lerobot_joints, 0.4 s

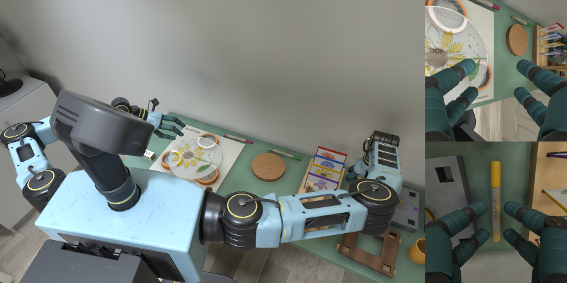R joints 81 78 -99 63 -83 73 95, 430 -604 74, 1 1 -100, 35 93 1, 17, tips 19 -17 131, 19 16 130, -19 16 130, -19 -16 130. L joints 85 60 -90 115 -75 42 -52, 481 70 221, 23 -71 -67, -23 -71 67, 44, tips 19 30 131, 19 -30 131, -19 -30 131, -19 30 131. Torso joints 711. Base. Camera -179 -281 923, 65 21 -73, 20 -97 -10
{"right_j1.pos": 80.6, "right_j2.pos": 77.8, "right_j3.pos": -98.7, "right_j4.pos": 62.7, "right_j5.pos": -82.9, "right_j6.pos": 72.8, "right_j7.pos": 94.7, "right_grip.pos": 15, "right_thumb_x.pos": 18.6, "right_thumb_y.pos": -16.9, "right_thumb_z.pos": 130.7, "right_index_x.pos": 18.6, "right_index_y.pos": 16.1, "right_index_z.pos": 130.4, "right_middle_x.pos": -18.6, "right_middle_y.pos": 16.4, "right_middle_z.pos": 130.2, "right_ring_x.pos": -18.6, "right_ring_y.pos": -16.0, "right_ring_z.pos": 130.3, "left_j1.pos": 85.3, "left_j2.pos": 60.2, "left_j3.pos": -90.3, "left_j4.pos": 115.2, "left_j5.pos": -75.1, "left_j6.pos": 41.6, "left_j7.pos": -51.6, "left_grip.pos": 39, "left_thumb_x.pos": 18.5, "left_thumb_y.pos": 29.9, "left_thumb_z.pos": 130.9, "left_index_x.pos": 18.6, "left_index_y.pos": -30.0, "left_index_z.pos": 131.2, "left_middle_x.pos": -18.6, "left_middle_y.pos": -29.8, "left_middle_z.pos": 131.0, "left_ring_x.pos": -18.6, "left_ring_y.pos": 30.0, "left_ring_z.pos": 130.9, "t1.pos": 710.7, "forward.pos": 0.0, "left.pos": 0.0, "turn_left.pos": 0.0}

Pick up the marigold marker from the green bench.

{"right_j1.pos": 72.4, "right_j2.pos": 71.4, "right_j3.pos": -99.9, "right_j4.pos": 54.1, "right_j5.pos": -78.0, "right_j6.pos": 64.9, "right_j7.pos": 91.3, "right_grip.pos": 16, "right_thumb_x.pos": 18.6, "right_thumb_y.pos": -16.6, "right_thumb_z.pos": 131.7, "right_index_x.pos": 18.6, "right_index_y.pos": 17.1, "right_index_z.pos": 131.4, "right_middle_x.pos": -18.6, "right_middle_y.pos": 17.4, "right_middle_z.pos": 131.2, "right_ring_x.pos": -18.6, "right_ring_y.pos": -17.0, "right_ring_z.pos": 131.3, "left_j1.pos": 85.3, "left_j2.pos": 60.3, "left_j3.pos": -90.2, "left_j4.pos": 115.3, "left_j5.pos": -75.0, "left_j6.pos": 41.5, "left_j7.pos": -51.7, "left_grip.pos": 39, "left_thumb_x.pos": 18.5, "left_thumb_y.pos": 30.1, "left_thumb_z.pos": 130.9, "left_index_x.pos": 18.6, "left_index_y.pos": -29.7, "left_index_z.pos": 131.3, "left_middle_x.pos": -18.6, "left_middle_y.pos": -30.2, "left_middle_z.pos": 131.1, "left_ring_x.pos": -18.6, "left_ring_y.pos": 30.4, "left_ring_z.pos": 130.9, "t1.pos": 710.7, "forward.pos": 0.2, "left.pos": 0.1, "turn_left.pos": 0.0}
